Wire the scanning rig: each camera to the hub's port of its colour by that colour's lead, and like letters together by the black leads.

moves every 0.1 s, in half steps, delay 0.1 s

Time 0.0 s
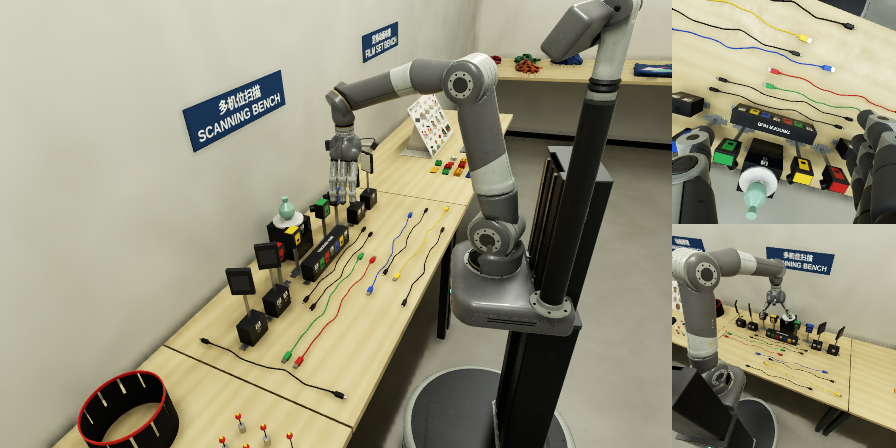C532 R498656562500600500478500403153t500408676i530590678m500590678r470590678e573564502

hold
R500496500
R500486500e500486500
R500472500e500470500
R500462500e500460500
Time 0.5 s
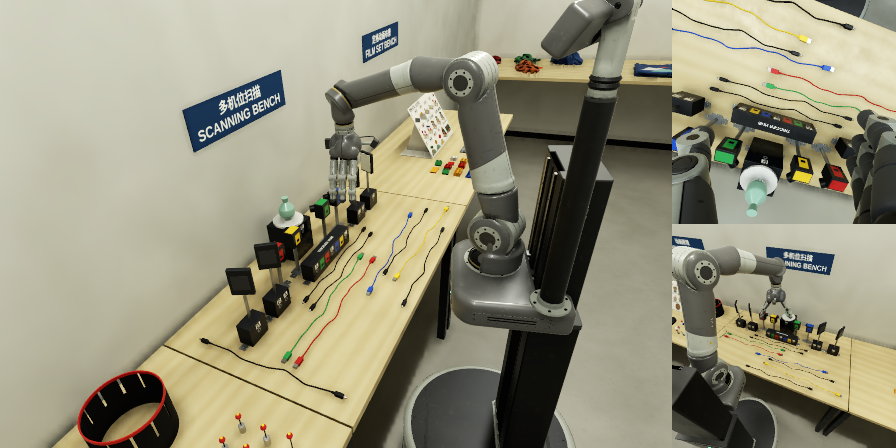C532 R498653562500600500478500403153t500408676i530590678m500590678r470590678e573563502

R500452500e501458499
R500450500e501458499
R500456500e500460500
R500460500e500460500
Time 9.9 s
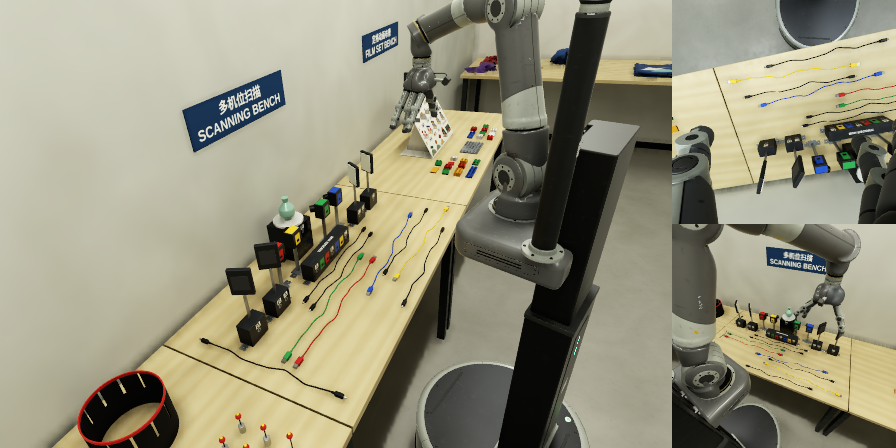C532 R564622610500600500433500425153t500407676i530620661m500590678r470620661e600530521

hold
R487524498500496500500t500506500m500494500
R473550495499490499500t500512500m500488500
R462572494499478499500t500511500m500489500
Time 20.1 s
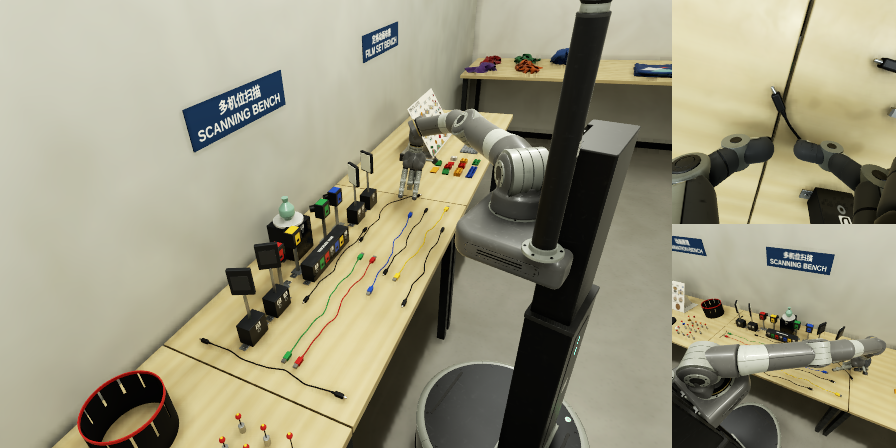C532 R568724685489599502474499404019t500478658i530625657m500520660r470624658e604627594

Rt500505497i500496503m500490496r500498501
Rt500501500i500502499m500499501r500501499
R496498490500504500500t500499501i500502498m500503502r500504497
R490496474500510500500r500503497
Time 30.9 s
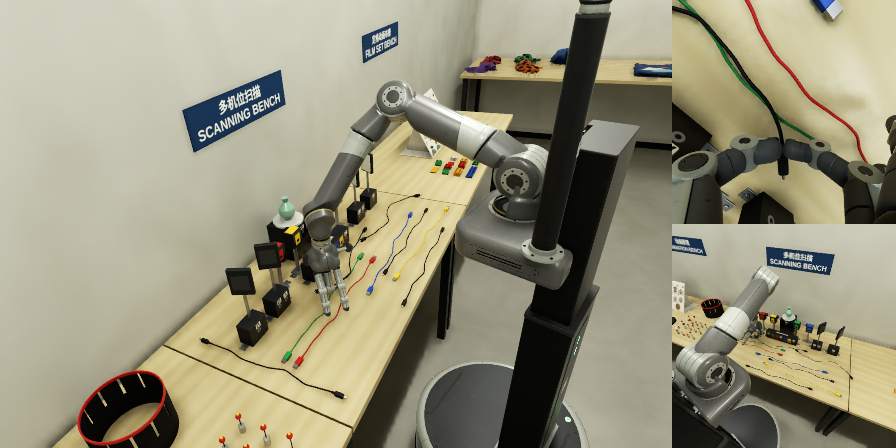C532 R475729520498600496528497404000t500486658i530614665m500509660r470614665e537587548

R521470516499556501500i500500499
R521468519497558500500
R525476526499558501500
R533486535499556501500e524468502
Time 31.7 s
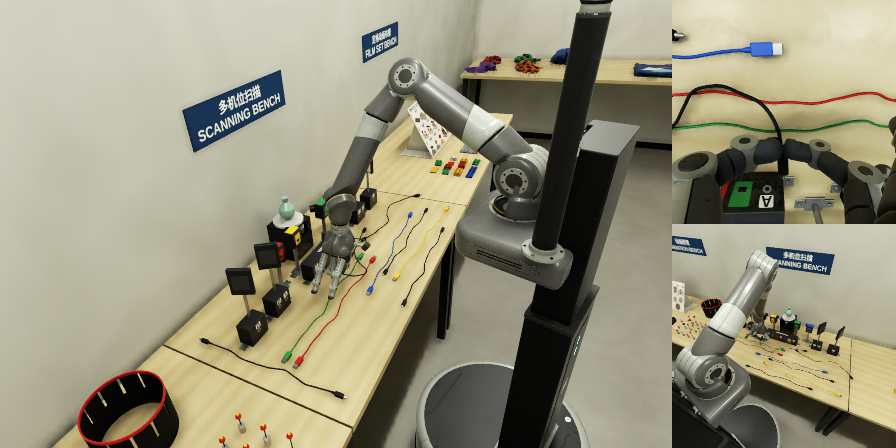C532 R487724531493600498452495412000t500486658i530615664m500509660r470616664e545573548

R484522518501500501500e491524511
R490508507i500500501
Ri500498502r500499501
Ri500496503r500498502
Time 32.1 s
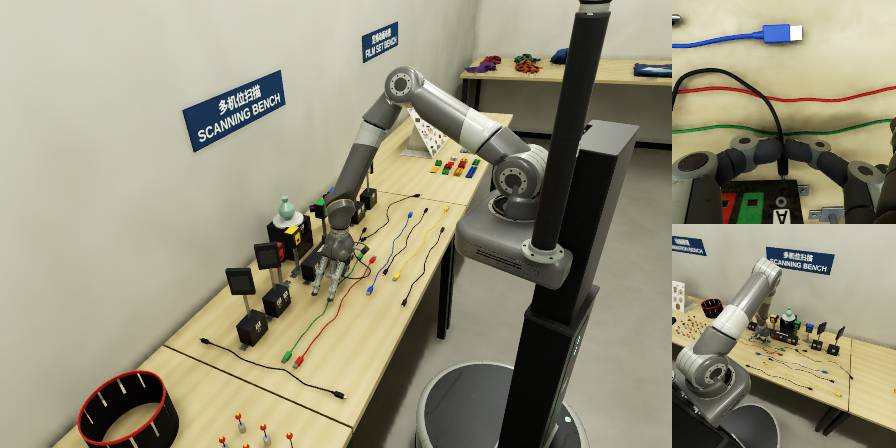C532 R485730536493600498452495413000t500486658i530617663m500509660r470616664e543579551

Ri500498501r500497502
R493500504500502500500i500499501r500499501
R476500512500506500500i500498501r500501499
R463500519500508500500r500500499
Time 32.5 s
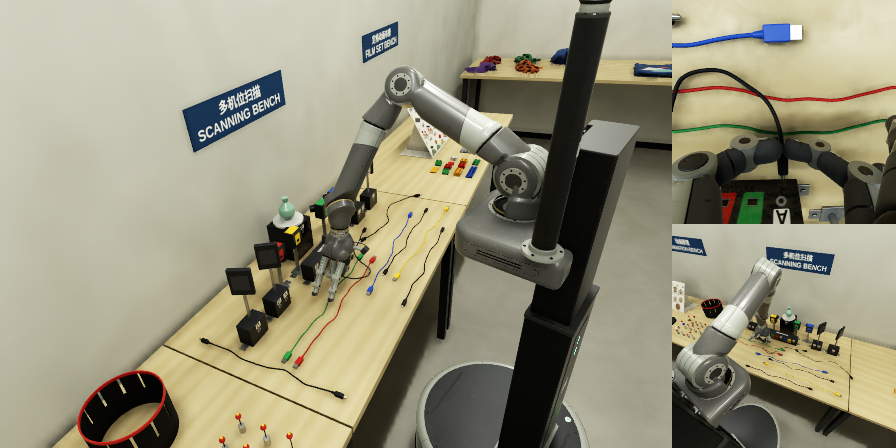C532 R485730536493600498451495413000t500486658i530614665m500509660r470613666e543579551

R463500519500506500500i500499500r500501499
R473502515500506500500i500499500r500498501
R480502511
R484504507
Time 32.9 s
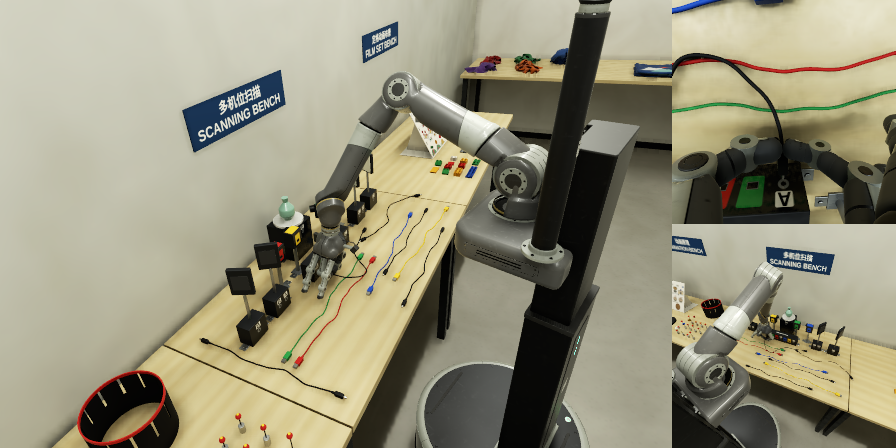C532 R477730540493600499447495416000t500486658i530612667m500509660r470614665e542583552

R487504504
R488502505
R488498508
R488498508i500501500
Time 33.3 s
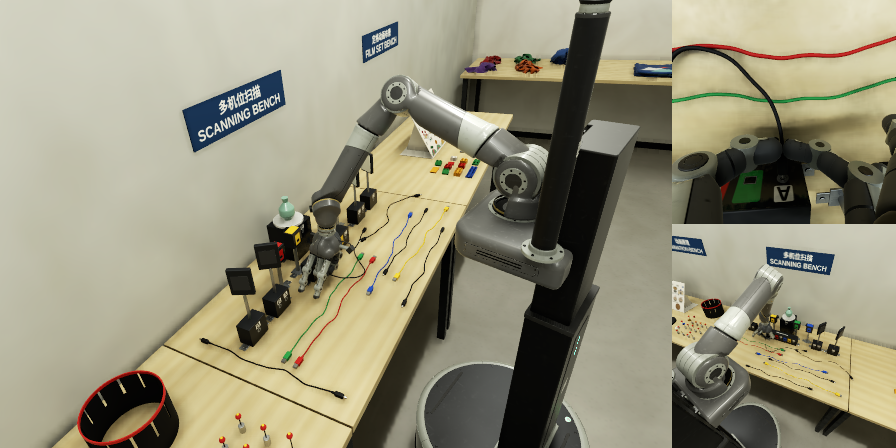C532 R475731541493600498446495416000t500486658i530611667m500509660r470612667e541585553

R491498505m500495497
Rt500504499m500494497
R494498505t500504498m500493496
Rm500492496
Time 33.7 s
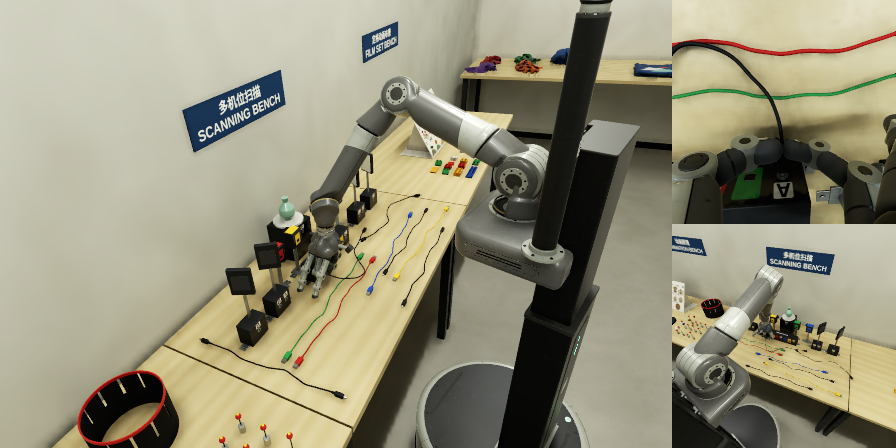C532 R474731541493600498446495416000t500486657i530612667m500508660r470612667e540586553

R493498507t500505498m500491495r500499501
R484496509t500505497i500499501
R475496515t500506497m500490494r500498501
R470496517
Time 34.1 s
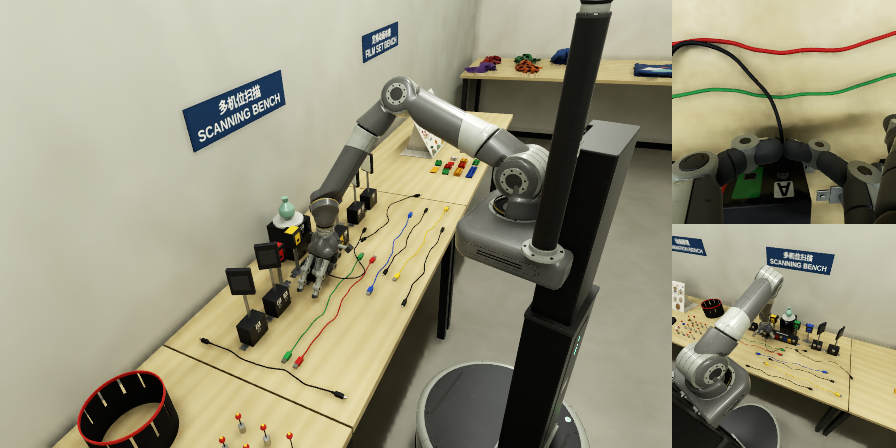C532 R473731542493600498446495416000t500486658i530612667m500508660r470612667e540586553

R474496516t500507496i500499501m500488493r500498501
R473492517
Rt500508496m500487492r500498502
R473494515i500501499m500486491r500497502
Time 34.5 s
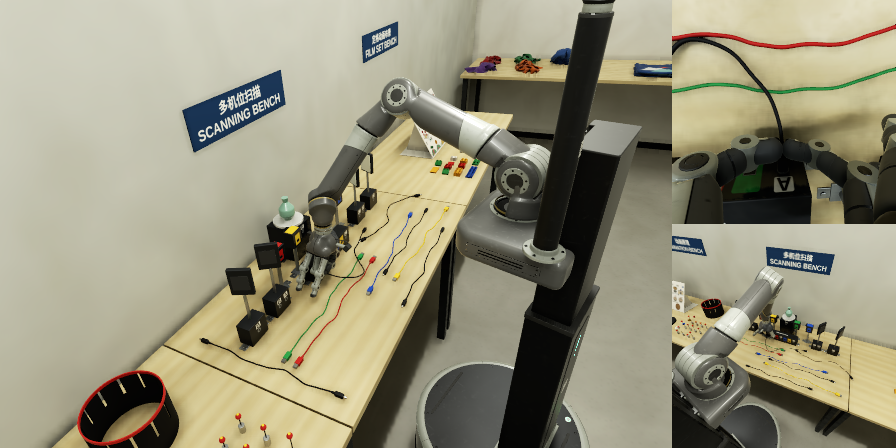C532 R472730542494600498446495416000t500486657i530611668m500508660r470609668e540587553

hold
Rt500510495i500499500m500485490r500497502
Ri500497502m500484490r500498501
R477494511t500509495i500498501m500485490
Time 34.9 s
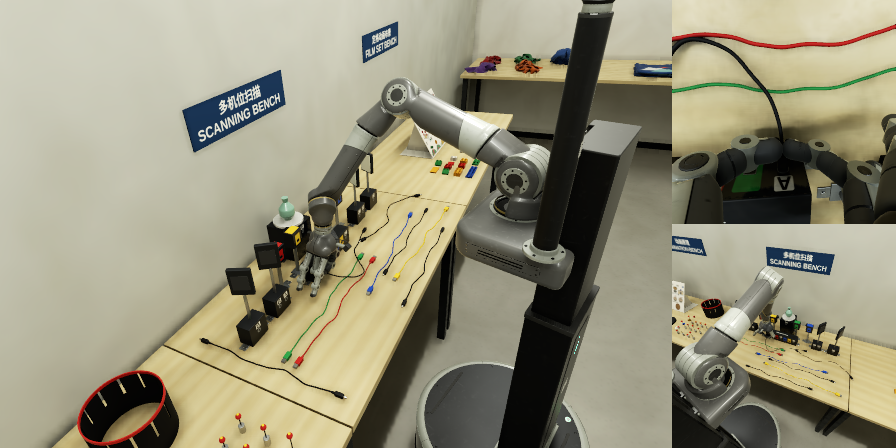C532 R472730542494600498446495416000t500486657i530610668m500508660r470606671e540587553

R488494505t500505497i500504497m500492494r500506496
R497496503t500498499i500512491m500503498r500515490
R499496501t500492500i500515489m500511499r500516489
Rt500492501m500512500r500513490
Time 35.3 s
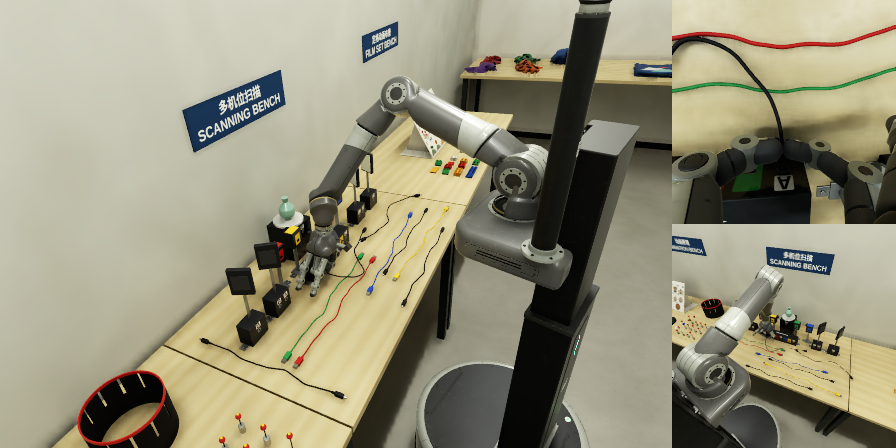C532 R472730542493600499446495416001t500485657i530617663m500510660r470615665e541586553

Rt500492501
Rt500496500m500503500
Rt500499500
R504492499500504500500m500499500
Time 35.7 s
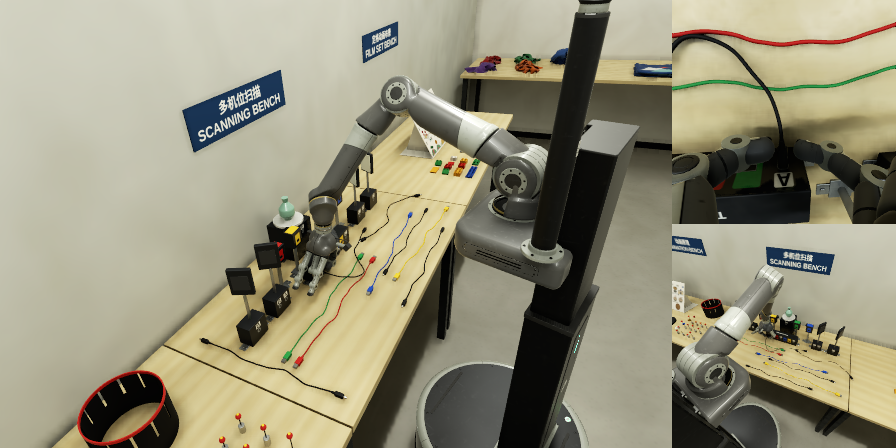C532 R472729542493600499446495416019t500478658i530624657m500520660r470624658e541585553

R513472499499514499500
R524458499499528499500t500501500
R535462503499544499500
R541472506499554499500
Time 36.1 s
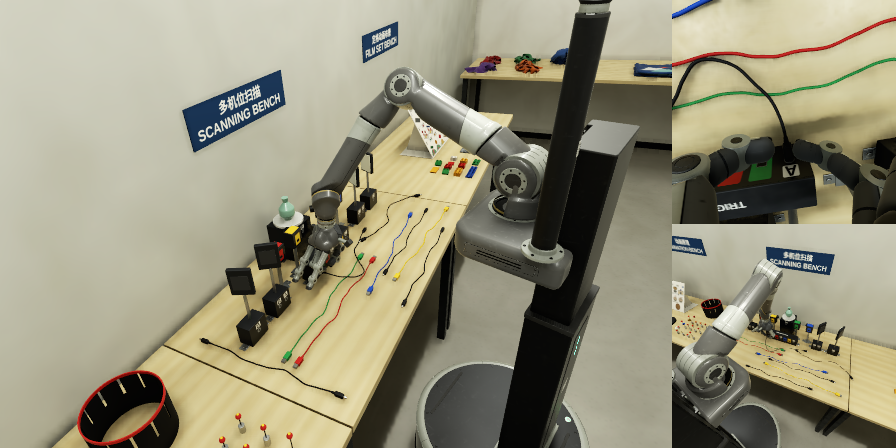C532 R476723542493600499433495426018t500478658i530624657m500519660r470624657e543580552

R541480508499556499500
R539486513500556497500
R539488516500558497500
R536490515499558499500
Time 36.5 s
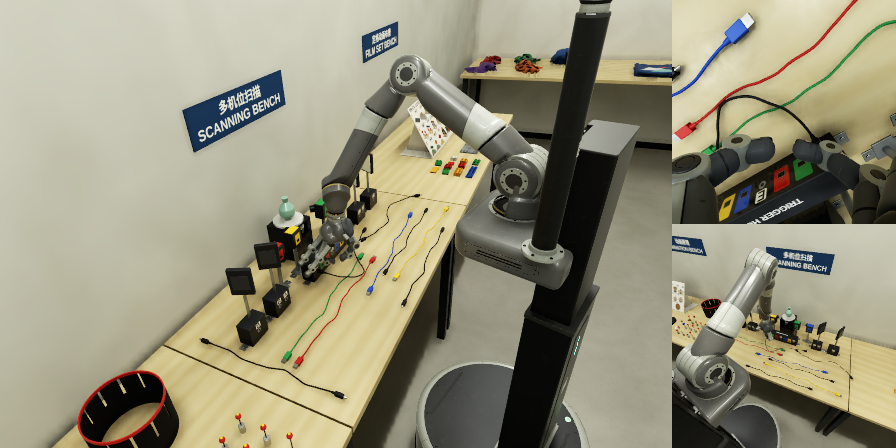C532 R485719545494600502408495462017t500479658i530624657m500519660r470624657e546570547

R535492517497556500500
R533492518497556500500
R530492521499556499500e511484498
R530494521497556497500e510488499
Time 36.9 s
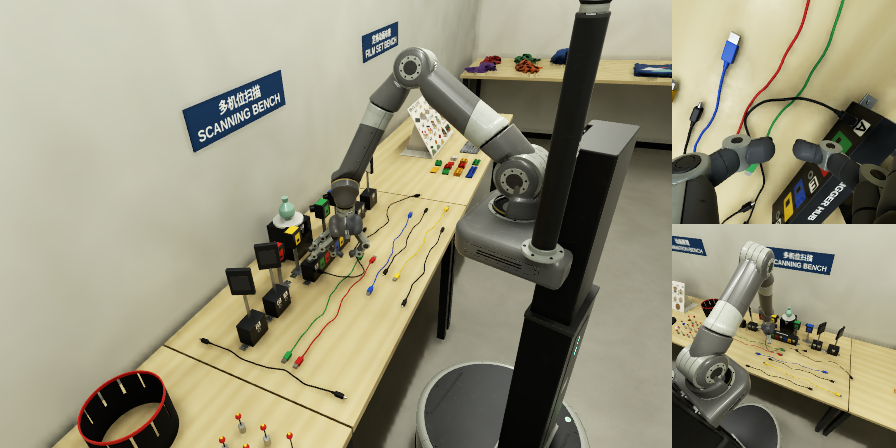C532 R493717549495600502400495506017t500479658i530624657m500519660r470624657e549565544

R529494525497556500500e509488495
R526494525499556501500e507488493
R525496523500556500500
R523496525499556499500
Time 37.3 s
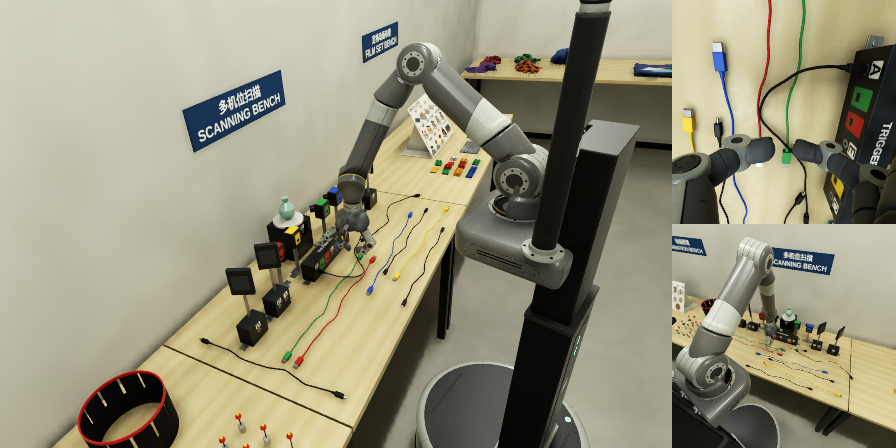C532 R499716554496600503413495548017t500479658i530624657m500519660r470624657e551562543

R522496526497556500500
R520496528499556501500
R522496529499556501500
R517496527499556501500
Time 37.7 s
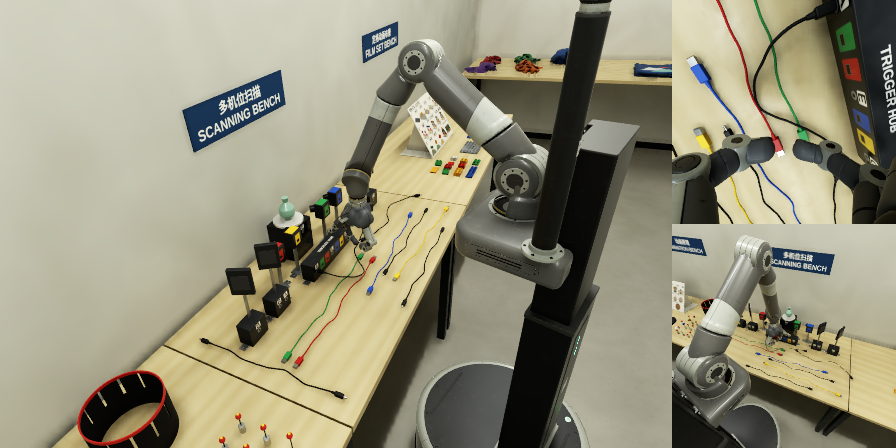C532 R504715560497600503442496581017t500479658i530624657m500519660r470624657e552560542

R516498529499558501500
R517498530501556501500
R515496530501556501500
R513496529499556501500
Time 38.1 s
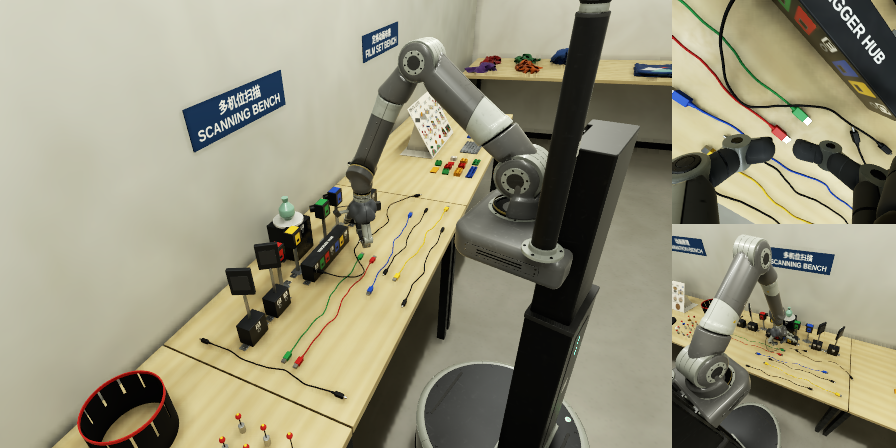C532 R508714567497600504483496598017t500479658i530624657m500519660r470624657e552559541

R513498532499556501500
R513500534501556501500
R510498531501556501500
R507498531501556501500
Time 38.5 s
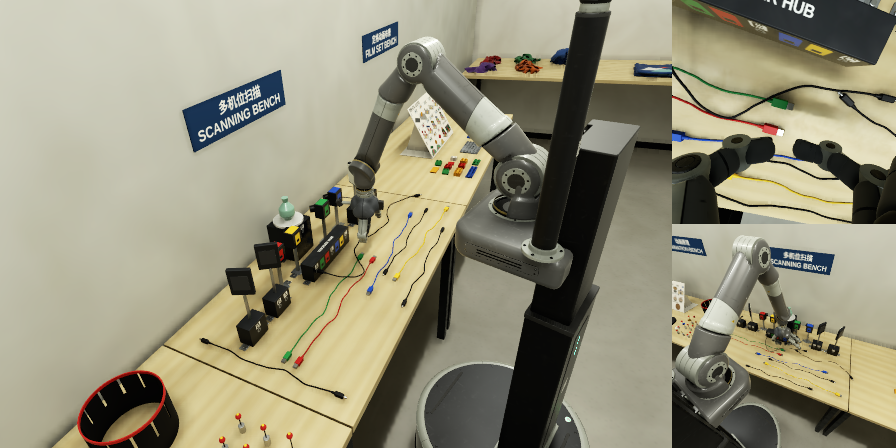C532 R511714574497600504528496596017t500479658i530624657m500519660r470624657e551559540

R507498534501556501500
R507500534501556501500e494508500
R504500534501556501500
R504500537501556501500
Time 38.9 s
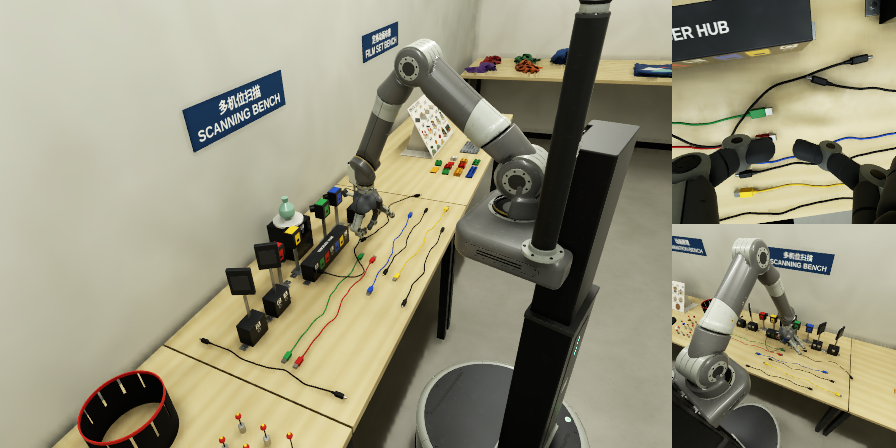C532 R512714581499600506567497574017t500479658i530624657m500519660r470624657e550561539

R500500538501556501500
R497502538503556500500
R497502538503556500500
R496502539501556501500
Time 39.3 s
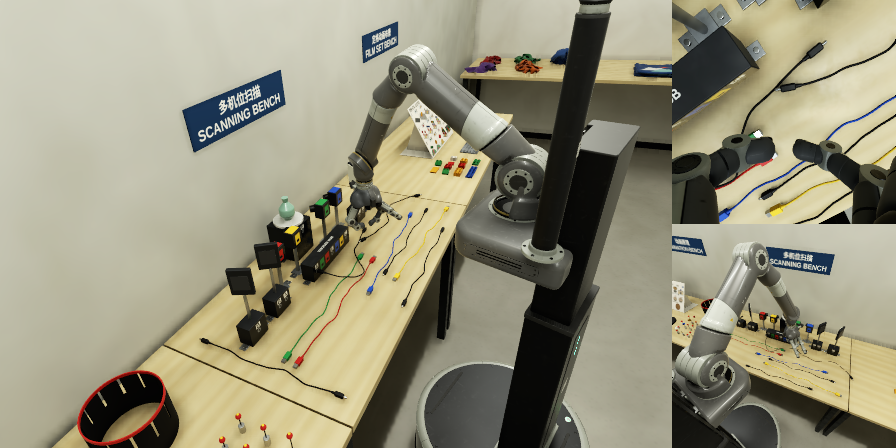C532 R512714590501600507592496538017t500479658i530624657m500519660r470624657e546564538

R494502544504556502500
R491506546503556500500
R488508549503556500500
R487512548503548500500
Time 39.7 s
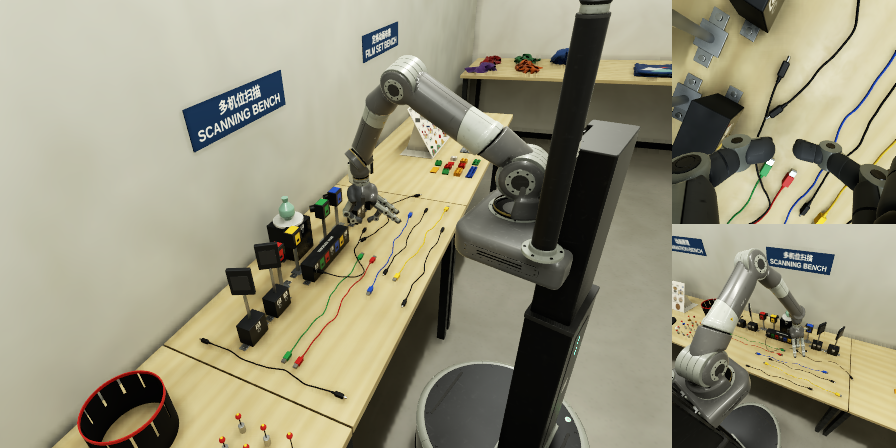C532 R511715600504600507600497494017t500479658i530624657m500519660r470624657e540570538

R490516539503528500500
R493516528501512501500
hold
hold
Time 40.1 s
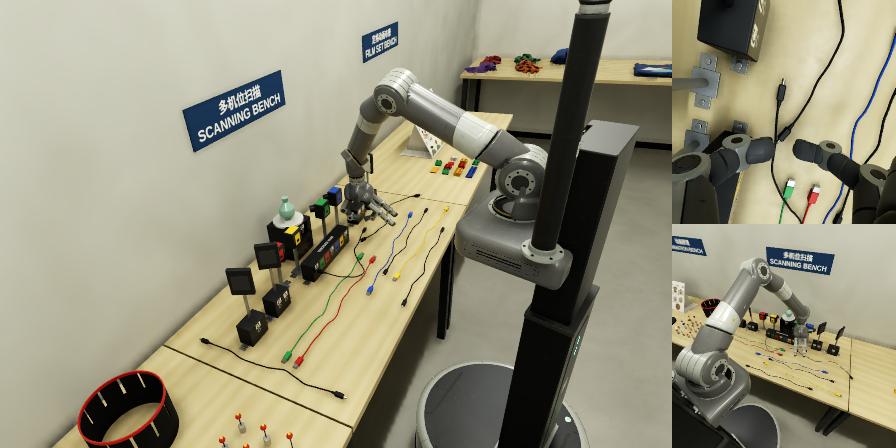C532 R509718608505600507597497474017t500479658i530624657m500519660r470624657e536579540

hold
hold
R498526510500504500500
R499552520500510500500
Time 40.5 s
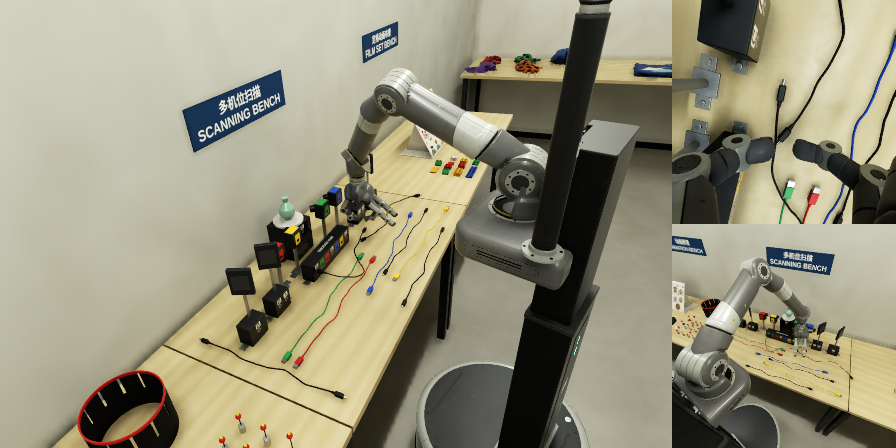C532 R509718608504600508597498474017t500479658i530624657m500519660r470624657e536579540

R501566524501518499500
R501566524501522499500
R501554516500516500500e492550524
R501540510
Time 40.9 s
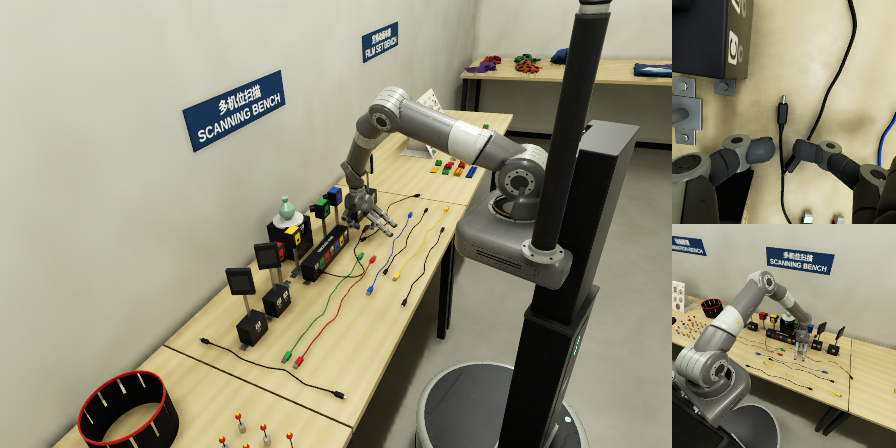C532 R509733613507600507592496461017t500479658i530624657m500519660r470624657e532592544

R500526506
R500518500t500504500m500496500
R500508500m500495500
Rt500504500m500495500
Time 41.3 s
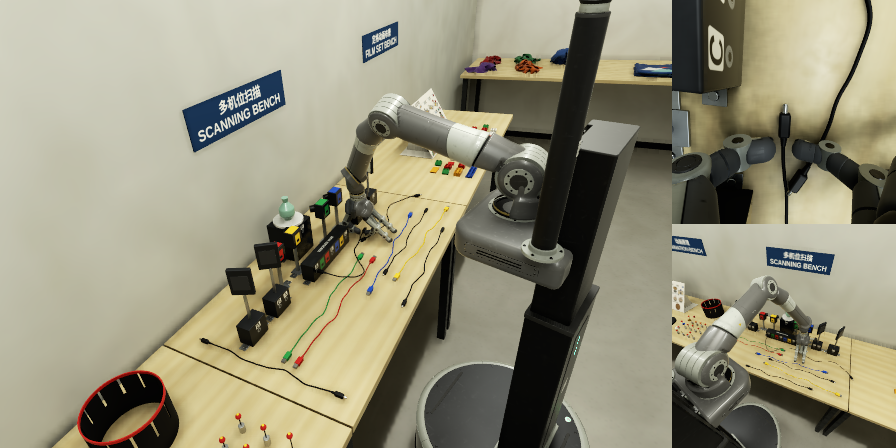C532 R508738614507600507592497461014t500480657i530624657m500517660r470624657e532597547

R501502499t500504500m500495500
Rm500495500
Rt500503500m500495500
Rt500503500m500495500
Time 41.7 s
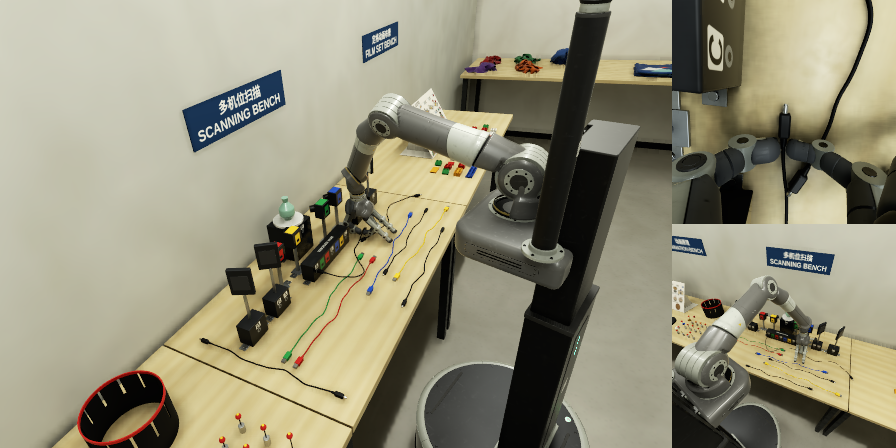C532 R509738614506600507592497461004t500484657i530624657m500511660r470624657e532597547

Rt500504500m500495500
Rt500501499m500496498
Rt500503499i500498502m500494497r500498502
R500502500i500497503r500497503
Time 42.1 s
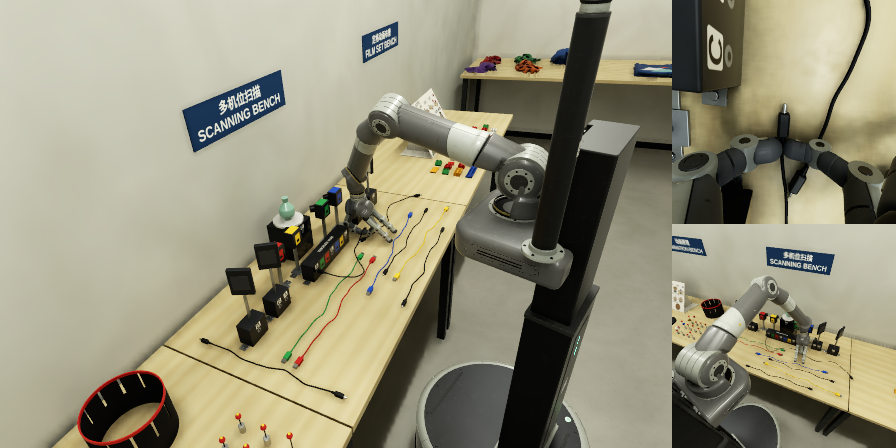C532 R509738614506600507592497461000t500486658i530624657m500509660r470624657e532597547

R500494500t500503499
R500484500i500497502r500497502
R502460496500496500500
R508440488500488497500
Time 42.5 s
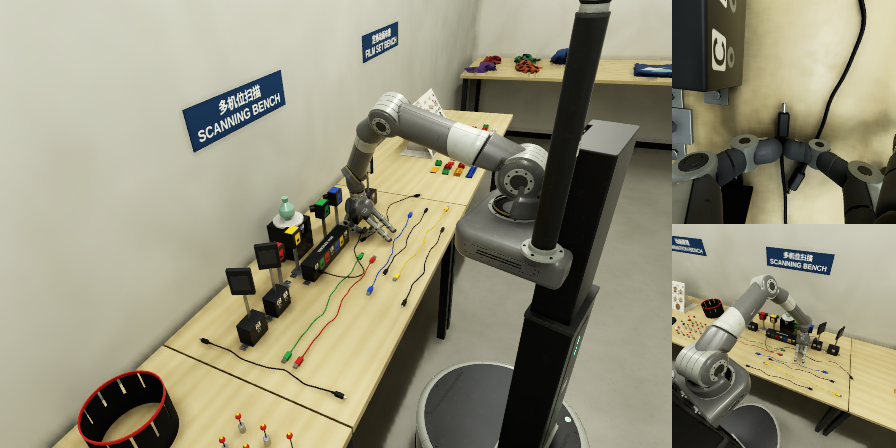C532 R509736613506600507592497461000t500486658i530620661m500508660r470620661e532596547

R517428465500474494500i500497503r500497503
R526426443497460491500i500496503r500496503
R532436426499452490500
R533450415500448489500i500499500r500499500
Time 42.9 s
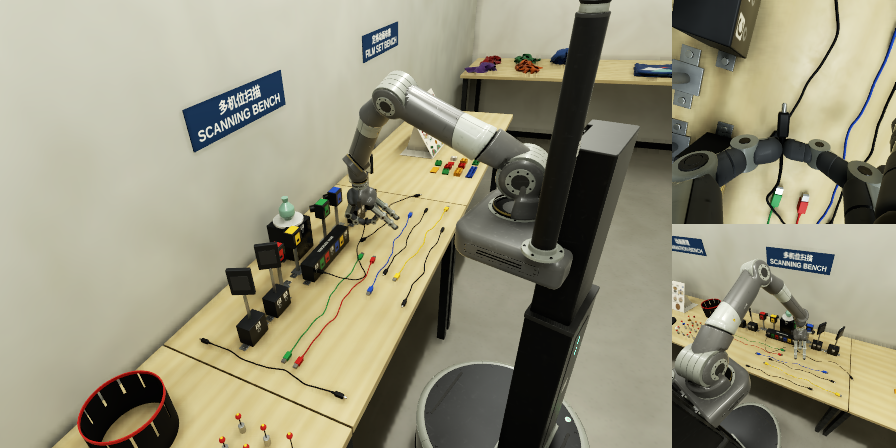C532 R513720604509599509598493484000t500486658i530617664m500508660r470617664e535580540

R529462408502444487500i500501500r500501500
R524468406503442486500
R522476406503442486500
R519480406505444487500i500502498r500502498e514458430
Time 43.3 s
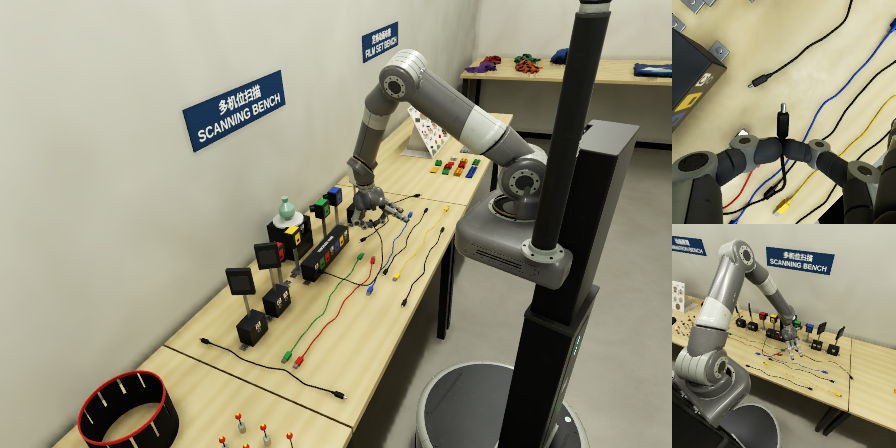C532 R519712584512598516595484527000t500486658i530618663m500508660r470618663e538565525

R513484403506444489500
R508488400507444490500
R502492397507446490500
R495494395509448492500
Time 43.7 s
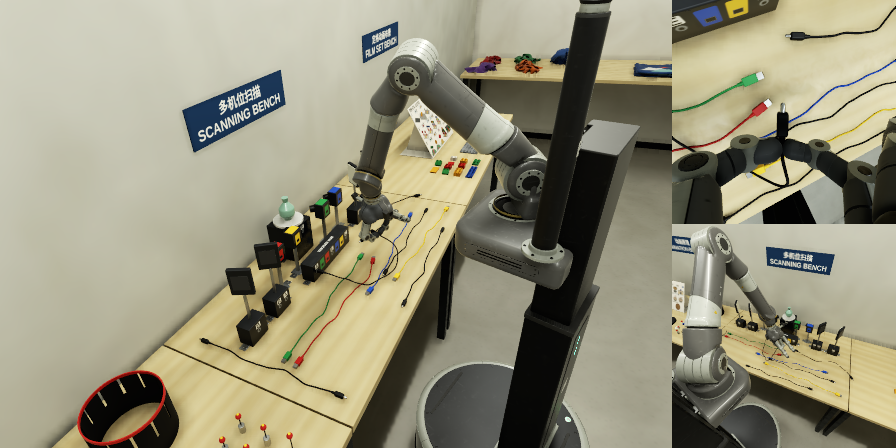C532 R522708562510596526573475563000t500486658i530616665m500508660r470616664e541556507

R490498395509452495500
R484500395507458496500
R478504397504470496500
R474506399503484497500r500504497
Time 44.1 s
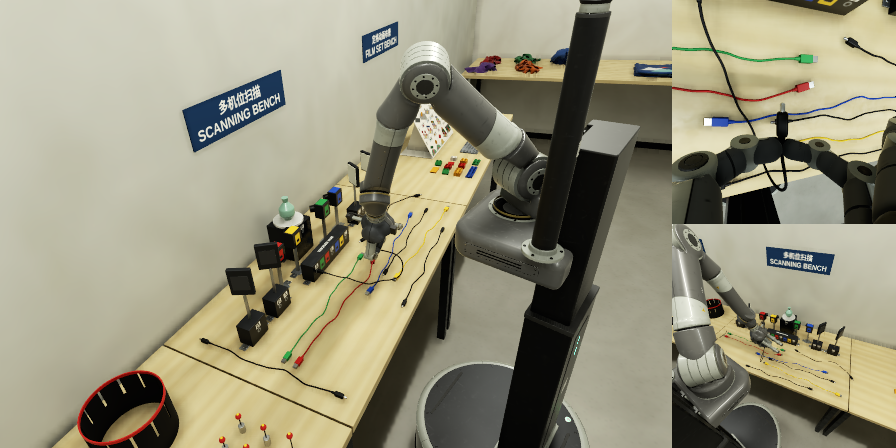C532 R519708539503594534546468583000t500486658i530616665m500508660r470616665e544554483

R470508400i500503497r500503497
R467512400500498500500i500502498r500502498
R457514404
R449518411e499524458
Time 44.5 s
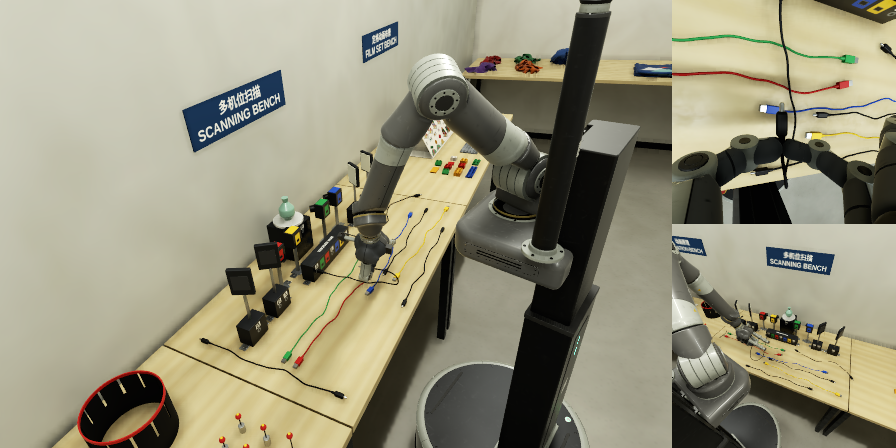C532 R512710516502593536541467585000t500486658i530614666m500508660r470614666e547557465

R435526430i500506496r500505496
R418534453
R408538474
R406542487i500500499r500503497
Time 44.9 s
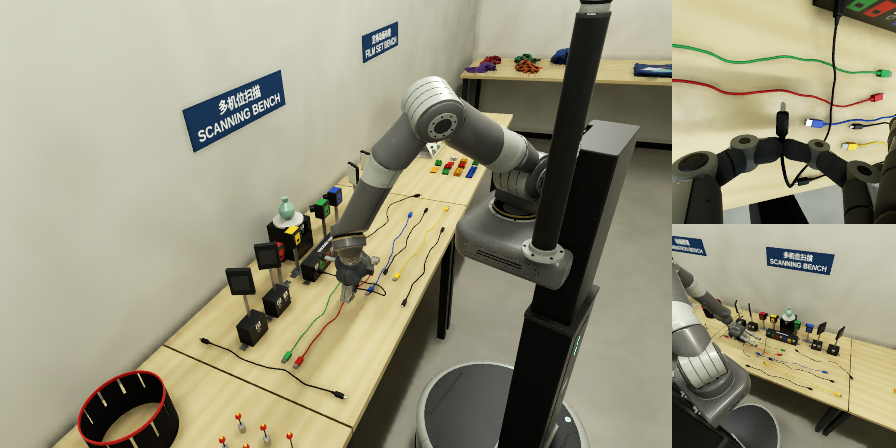C532 R495716502502593536541467585000t500486658i530617663m500508660r470616665e543566457

R404542491i500497502
R404540494i500496503
R412536497i500498502r500505496
R423532503
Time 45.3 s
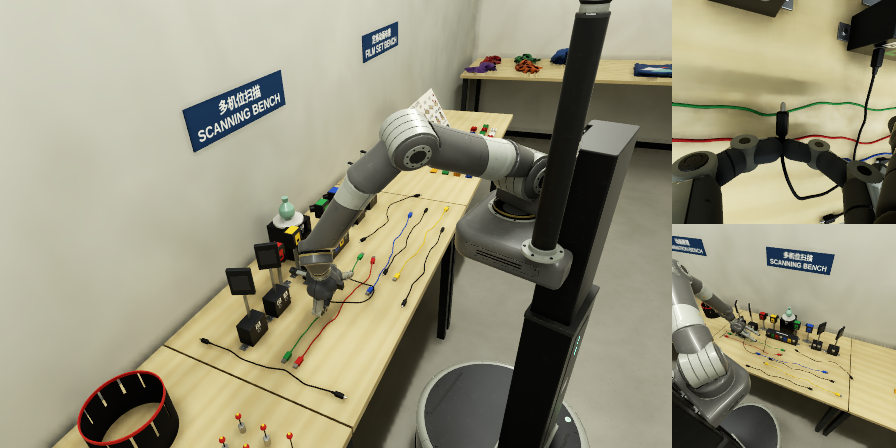C532 R474726500503593536541467585000t500486658i530615665m500508660r470613667e532581458

R442522508i500501499
R460514513
R480506508
Ri500499500
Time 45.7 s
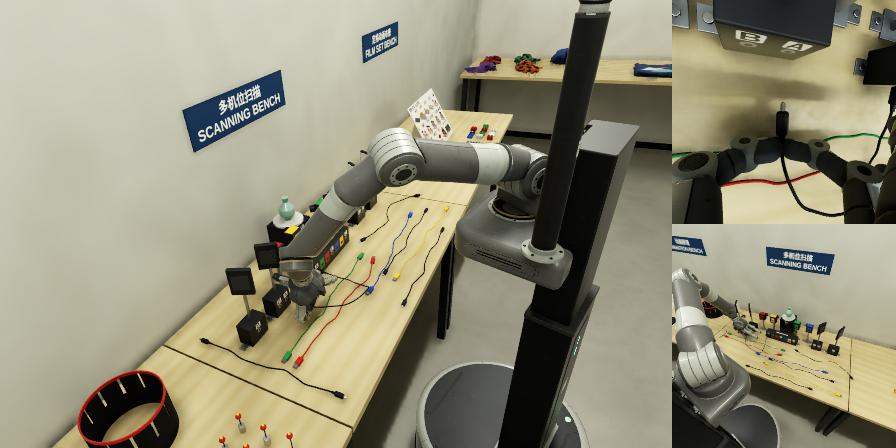C532 R462730502502593535541467585000t500486658i530615665m500508660r470616665e526592462

R500498500i500498501r500502498
Ri500498502
R497500503500500503500i500498502r500502498
R484498509498500510500
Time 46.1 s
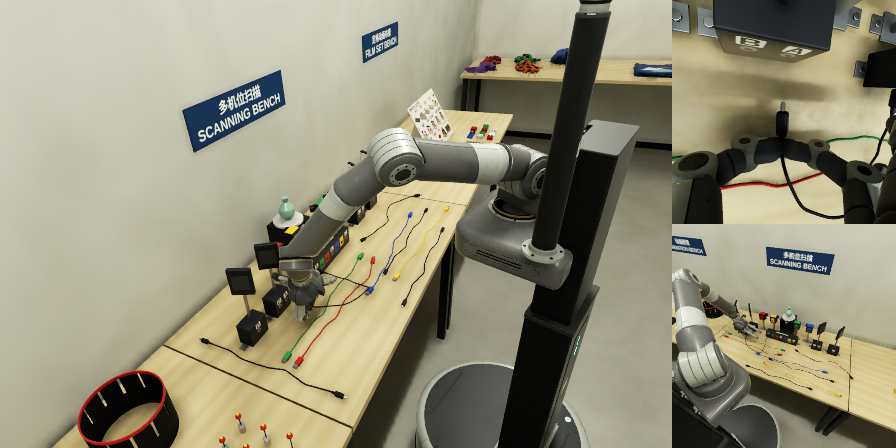C532 R462730502502594535541467585000t500486658i530614666m500508660r470614666e525592462

R468498516498502515500
R465498519498502518500
R471500516498500515500
R480498513500500508500
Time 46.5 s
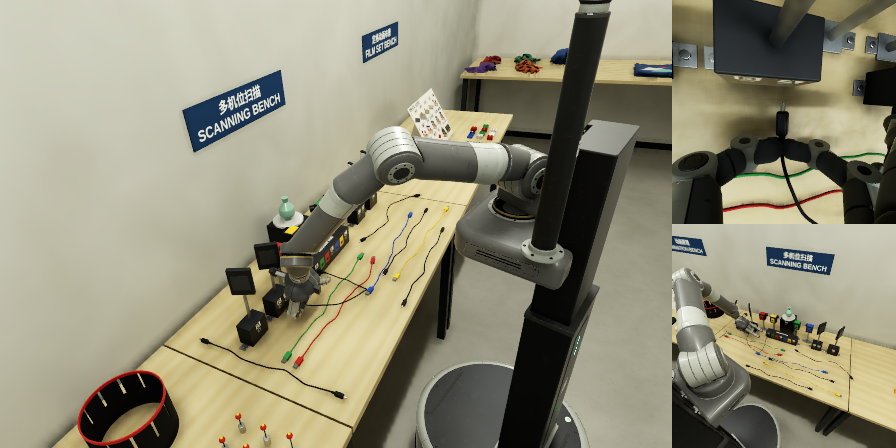C532 R455730505492594534546473585000t500486658i530612667m500508660r470612667e525592464

R485498511
R487500507m500495497r500505496
R488500505t500504498i500498501m500494497r500504497
R488500505i500496502m500493496r500503498
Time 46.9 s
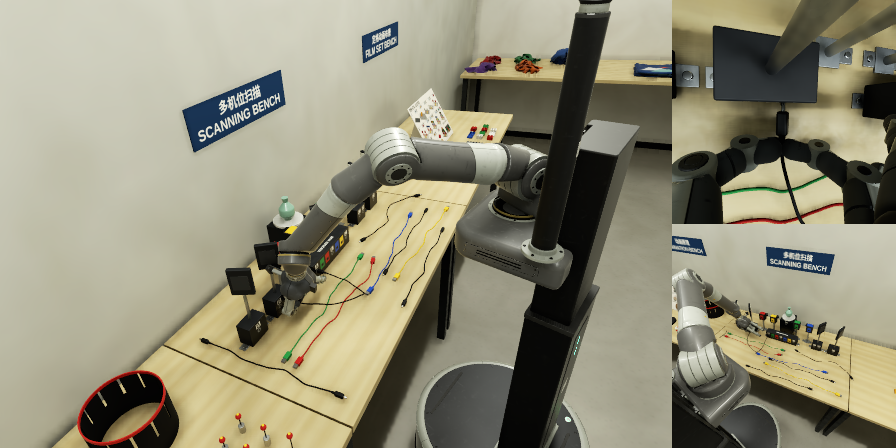C532 R452730507490594534546474585000t500486658i530612667m500508660r470613667e524593465

R487498507t500503498m500495497
Rt500504498i500499500m500494497r500503498
R493498507i500501499
Rt500505497m500492496
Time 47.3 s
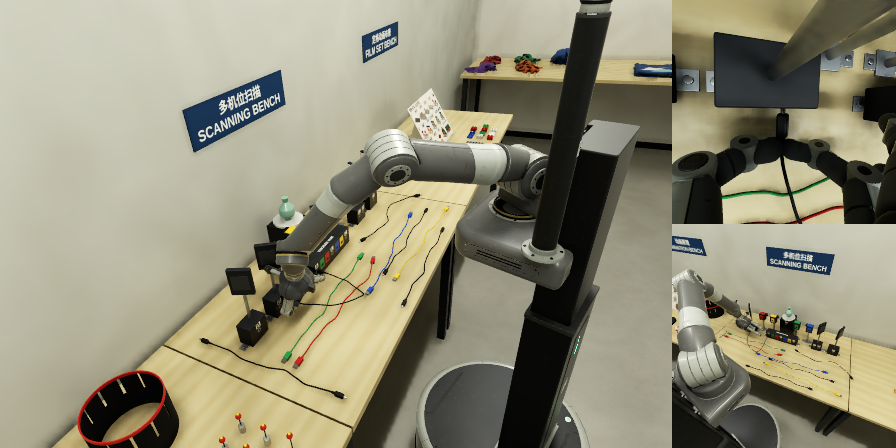C532 R451730507490594534546474585000t500486658i530608669m500508660r470615665e524594466

Ri500502500
Rt500506497i500501500m500491495
R491496505m500490494
R486496508501500504500t500507496
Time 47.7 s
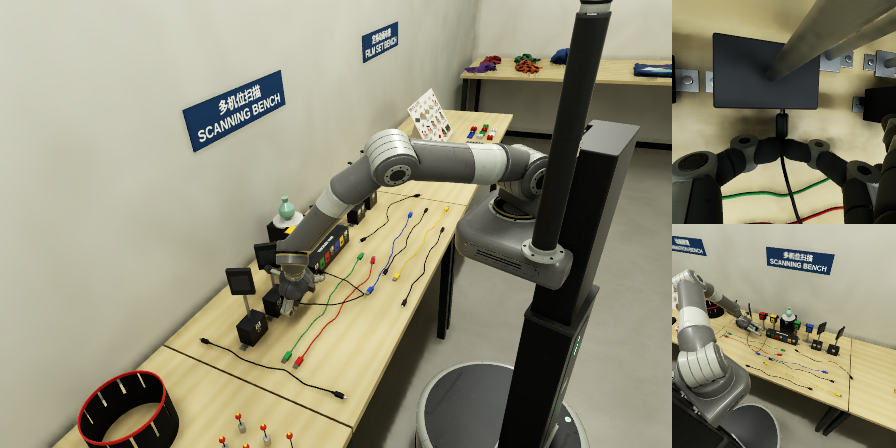C532 R451730508490594534546474585000t500486658i530610668m500508660r470615665e523594466

R478494512504498507500i500499500m500489494
R473492517503498506500t500508496i500499501m500488493r500501499
R468492519
R472490517t500509495i500498501m500486492r500500499
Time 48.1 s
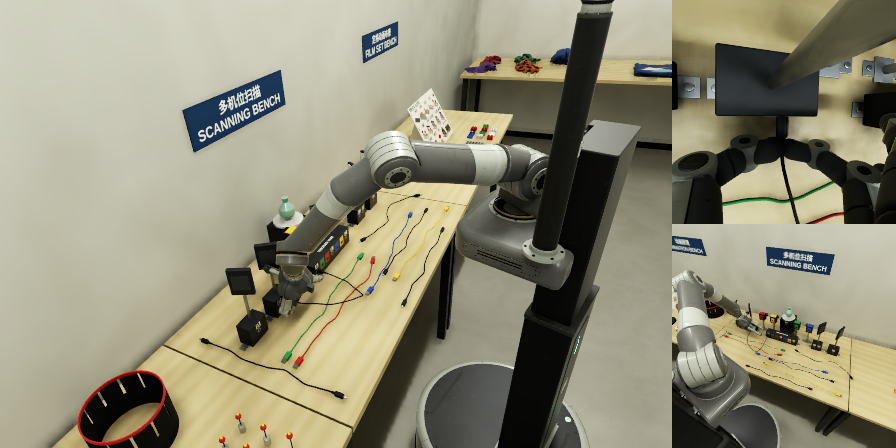C532 R449730508488593535546474585000t500486658i530609668m500508660r470614666e523595466

hold
Rt500510495i500497502m500485491r500502499
R474488516
Rt500511494i500497502m500484490r500503498
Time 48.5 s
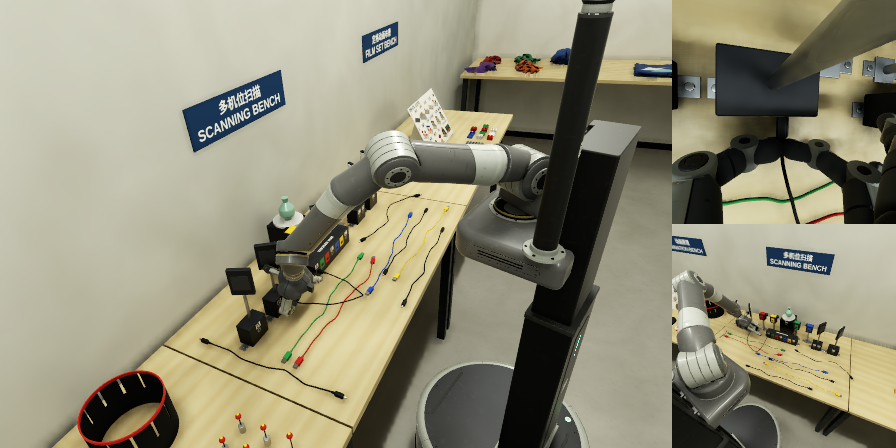C532 R449730508488593535546474585000t500486658i530607670m500508660r470612668e523595466

Rm500483489
R474488516r500499500
R485488511t500508495i500504497m500488492r500502498
R497488506t500503498i500514491m500498497r500508494
R500490503t500494500i500518488m500510499r500512490
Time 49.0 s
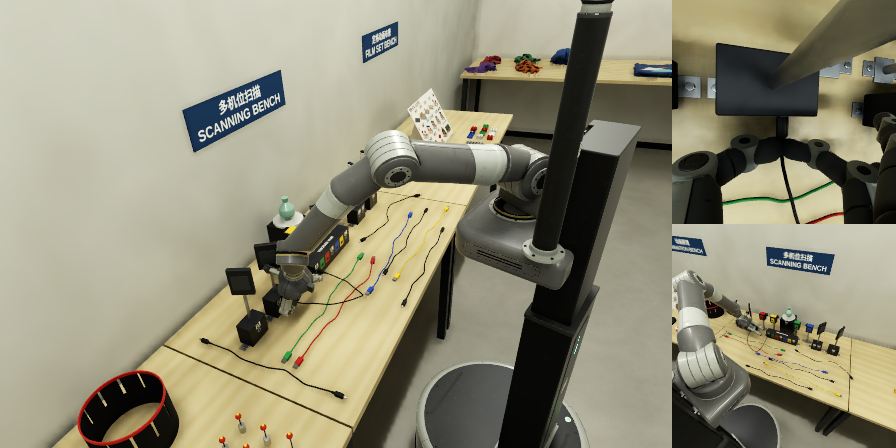C532 R450730508487593535546474585000t500486658i530605671m500508660r470612667e523594466

R499490501t500493500i500515488m500512500
R496494501t500493499i500507494m500512501
Rt500495499i500505496m500505501
hold
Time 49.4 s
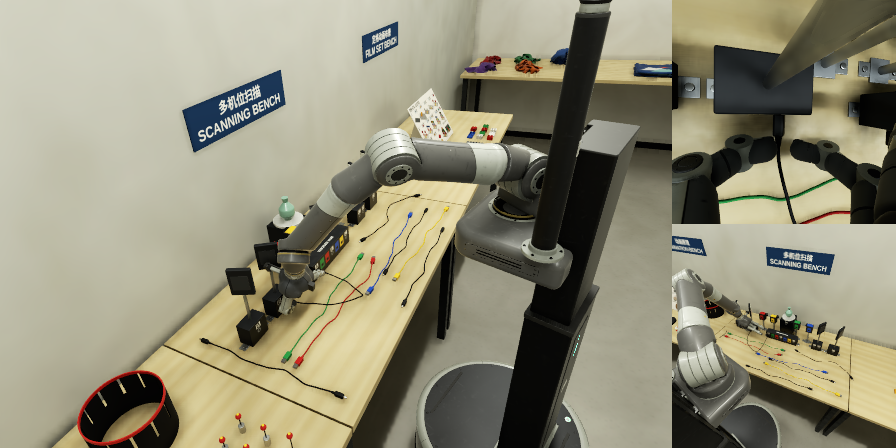C532 R450729509487593535546475585015t500480658i530621660m500518660r470624658e524593465

R499494499t500496500
R514476492500506500500t500499501e511474498
R533458483499512499500t500501501e522456488
R563456482496524498500t500502501e530448480
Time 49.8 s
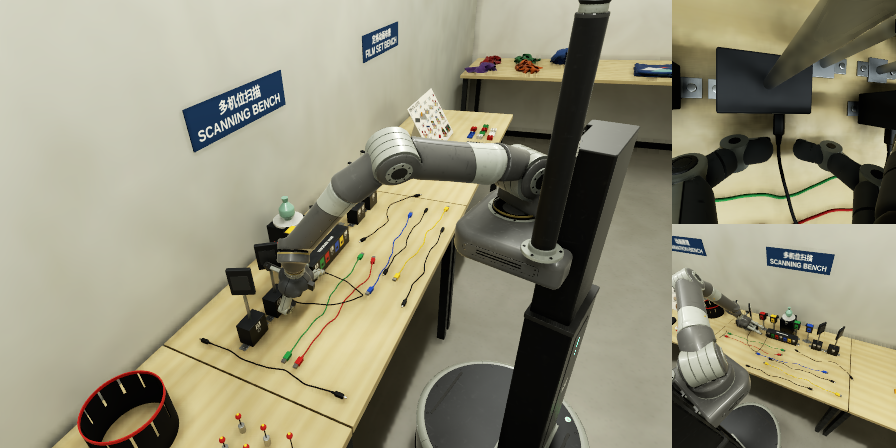C532 R450727508487593535548475584020t500477657i530623658m500519660r470624657e525591465

R588462489496536498500t500502500e535446479
R600470499493544498500e535448484
R603476505493548498500e531452493
R604480515493552498500
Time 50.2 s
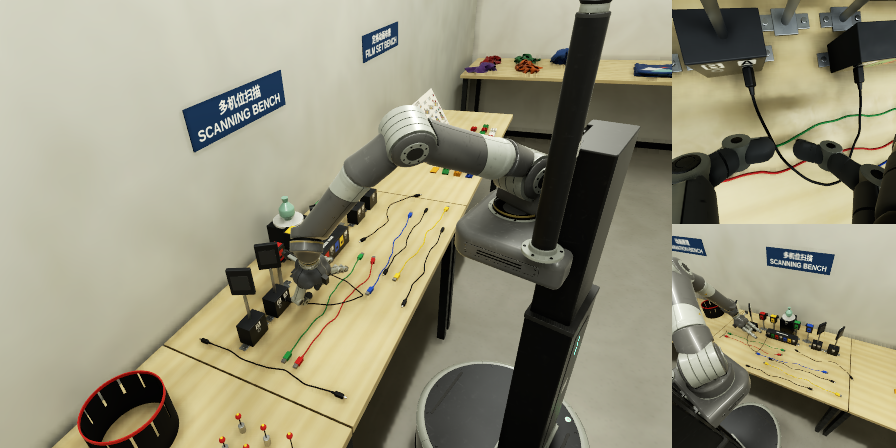C532 R468718505496594533567478571018t500478658i530623658m500519660r470624657e533579460

R602482525492556500500
R599486539492558500500
R593488553492558500500
R583492565491560503500
